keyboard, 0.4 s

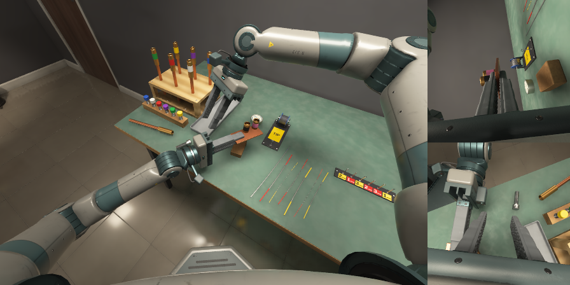R -16 414 430, -41 89 -21, -44 1 90, 47. L 92 464 394, 90 1 44, -1 100 -1, 6. Camera 578, 0 78 62, 100 0 0

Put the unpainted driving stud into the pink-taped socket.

R> a55 f57 w15 k6 j12 L> x6
